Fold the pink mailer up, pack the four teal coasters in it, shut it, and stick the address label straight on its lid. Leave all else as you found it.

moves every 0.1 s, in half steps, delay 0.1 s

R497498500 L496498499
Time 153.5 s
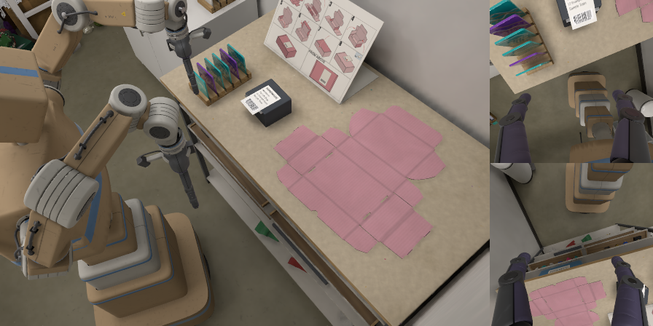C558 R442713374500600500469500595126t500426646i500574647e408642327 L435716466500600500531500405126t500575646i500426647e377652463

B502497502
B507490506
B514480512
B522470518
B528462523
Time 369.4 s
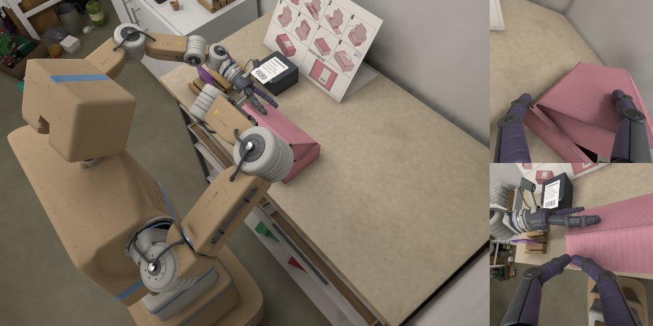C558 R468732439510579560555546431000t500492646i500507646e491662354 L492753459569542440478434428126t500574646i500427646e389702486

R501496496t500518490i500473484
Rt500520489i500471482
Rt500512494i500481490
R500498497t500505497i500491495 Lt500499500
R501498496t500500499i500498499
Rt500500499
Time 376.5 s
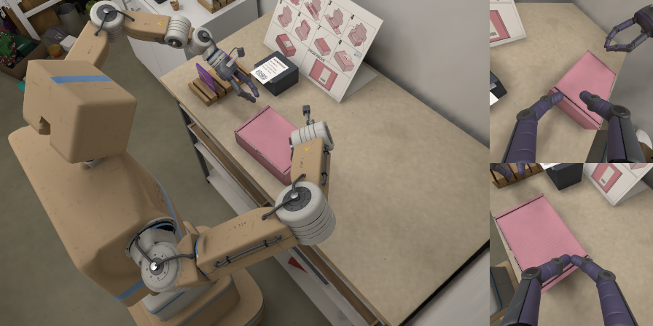C558 R518745421494582557600500510000t500492645i500505646e510672327 L480746466567560456484455412025t500521646i500480647e377684490

R499498499 L491500516470450500500
L491500519469450502500
L490500520469448502500
L490500523470448500500
L489500525470450500500
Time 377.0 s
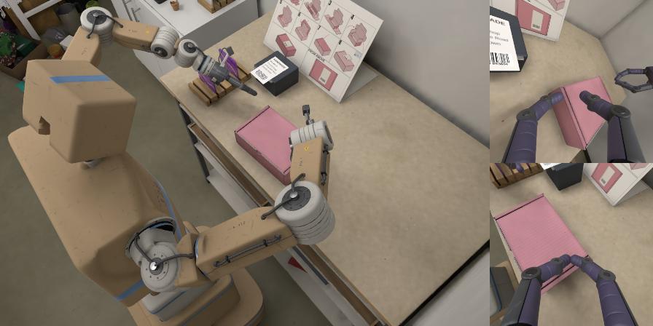C558 R518745421494582557600500510000t500492645i500505646e510672328 L479746472583551476522432430025t500521646i500480647e367691493

L490498526470452500500e490508502
L490500529469450502500
L489500530469448502500
L489504533469450502500
L494514540470450500500
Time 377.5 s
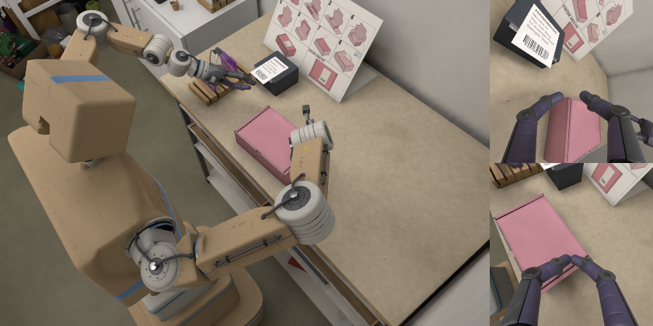C558 R518745421494582557600500510000t500492645i500505646e510672328 L476747480587549502547418468025t500521646i500480647e363694494

L498530547472450502500
L503552556470450503500
Rt500502500 L507562558472454502500
L505544539483470501500
Rt500502499 L502514513
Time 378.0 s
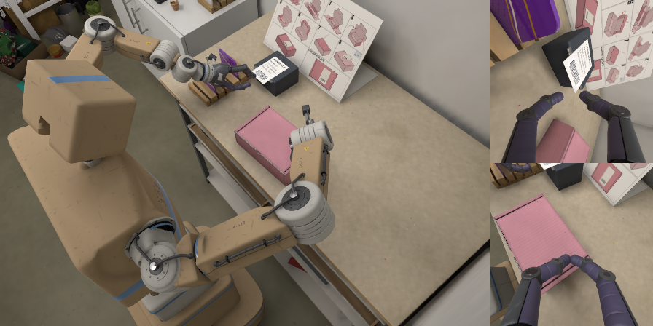C558 R518745421494582557600500510000t500492645i500505646e510672328 L476757494580554525552416514025t500521646i500480647e368699493

hold
hold
L509496508
L519496517500498500500e527494494
L525498520
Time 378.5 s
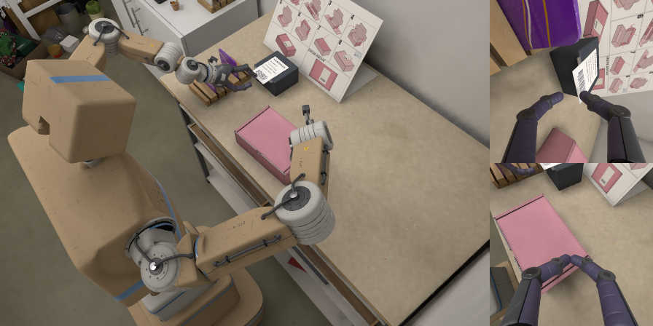C558 R518745421494582557600500510000t500492645i500505646e510672328 L477760497579554528551416518025t500521646i500480647e370701493

L524496519
L513496512
hold
hold
Lt500495500i500506500
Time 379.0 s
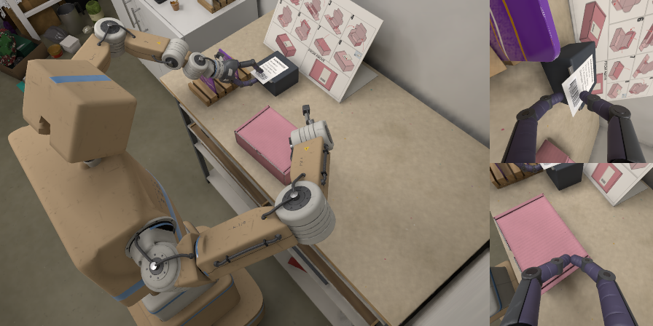C558 R518745421494582557600500510000t500492645i500505646e510672328 L482760501579555529551416519025t500521646i500480647e374700492

hold
Lt500495500i500506500
Lt500495500i500506500
Lt500495500i500506500
Lt500495500i500506500
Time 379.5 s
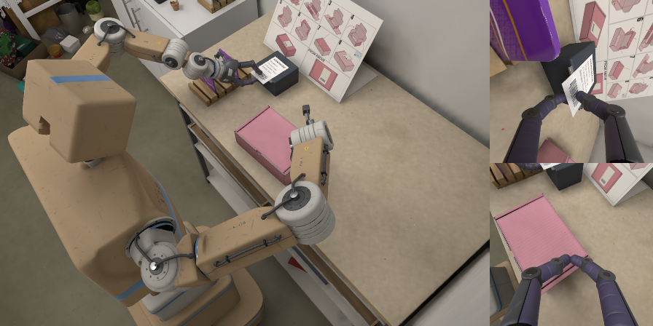C558 R518745421494582557600500510000t500492645i500505646e510672328 L482760501579555529551416519010t500514646i500487647e374700492

Lt500495500i500506500
Lt500495500i500506500
L497494497t500497500
L491478492t500493496i500512494
L485460487t500485492i500523486
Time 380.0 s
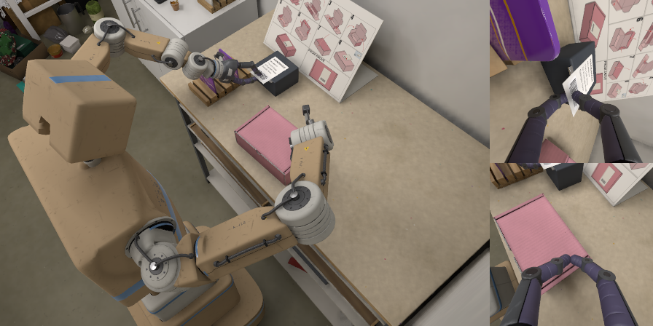C558 R518745421494582557600500510000t500492645i500505646e510672328 L481759501579555529551416519000t500509647i500493648e374700492

L481450483t500480488i500529480
L478448483
L479450484t500481489i500528482
L483446482
L492432464
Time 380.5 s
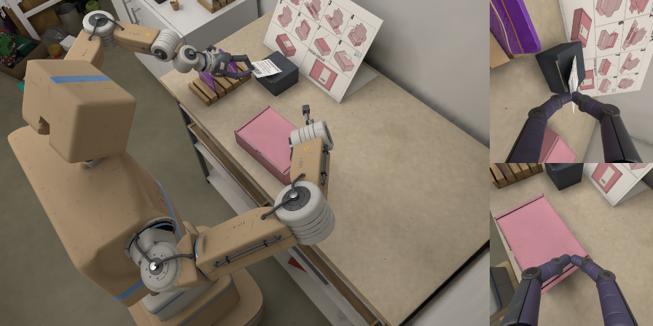C558 R518745421494582557600500510000t500492645i500505646e510672327 L477747497579554529551416519000t500507645i500496646e369694493

L498420439
L507428415497502500500
Ri500496499 L516450401494502497500e556458480
L521466393493502496500e567462474
L522472391494504495500e571470469
